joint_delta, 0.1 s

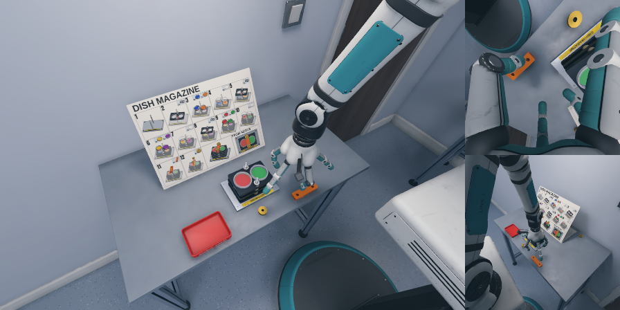R joints -32 33 128 0 19 32, 396 210 104, 0 0 -100, 100 -2 0, 87, tips 0 -58 146, 112 -36 130, 29 40 147, -28 39 147, -113 -37 129. Torso joints 805. Base. Camera 105 537 687, 57 -24 -78, -39 -92 0

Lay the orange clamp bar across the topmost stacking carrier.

R516498538500465454481t500509500i501500499m493490500r507490500l501500501 B500500500
